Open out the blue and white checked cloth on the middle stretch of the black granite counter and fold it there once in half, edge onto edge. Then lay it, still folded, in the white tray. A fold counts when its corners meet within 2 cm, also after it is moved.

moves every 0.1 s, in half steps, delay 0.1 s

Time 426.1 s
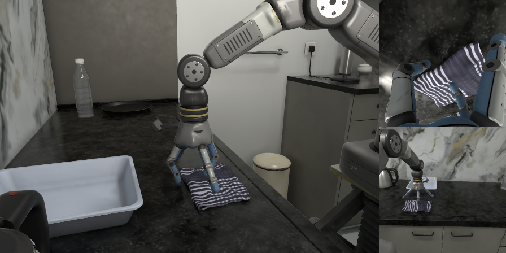C516 R502568394500600500592500539052t500463623i596500608m500528623r404500608e563481395

Rt500507500m500498500
Rt500505498i498500501m500490497r502500501
Rt500505500i499500500m500499500r501500500
R502504501t500504499i499500500m500495498r501500500
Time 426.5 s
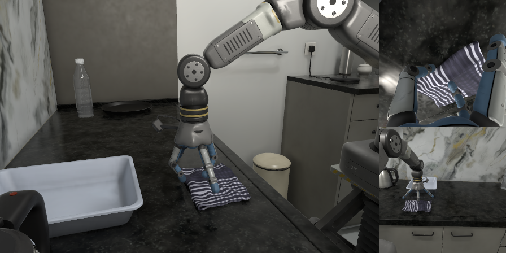C516 R502568394501600500592499539035t500473623i595500609m500522622r405500609e563481395

R502512501499500502500t500502501i502500499m500503501r498500499
R502518501i500500501r499500500
R501518503t500501500i501500500r499500500
R501514503
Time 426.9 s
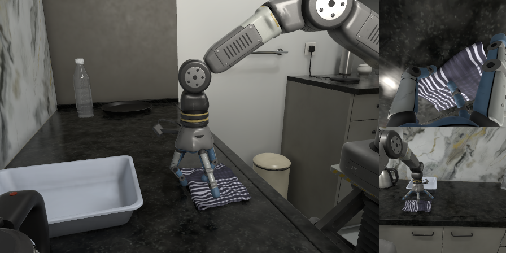C516 R502571394500600500592500539034t500476623i596500609m500523623r403500608e562482395

R502506501
R502502501
hold
hold
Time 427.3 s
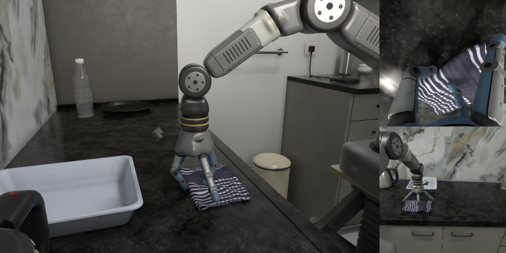C516 R502573394500600500592500539033t500477623i596500609m500523623r404500609e562483395

Rt500504500m500496500
hold
Rt500504500m500496500
Rt500504500m500496500
Rt500504500m500496500
Rt500504500m500496500
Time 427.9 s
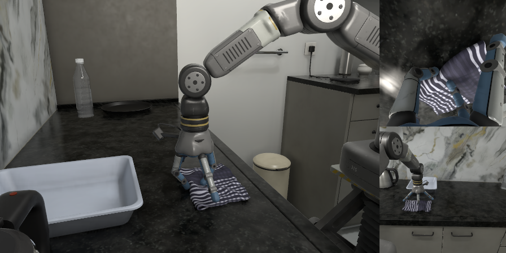C516 R502573394500600500592500539024t500481623i596500609m500519623r404500609e562483395

Rt500504500m500496500
Rt500504500m500496500
Rt500504500m500496500
Rt500504500m500496500
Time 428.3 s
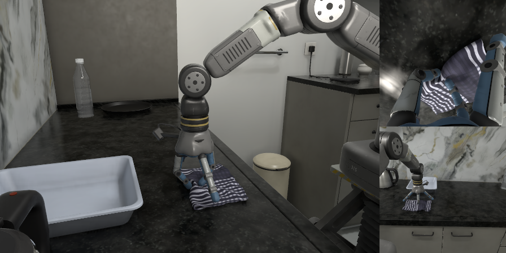C516 R502573394500600500592500539015t500486623i596500609m500514623r404500609e562483395

Rt500504500m500496500
Rt500504500m500496500
Rt500505500m500501500
Rt500505500
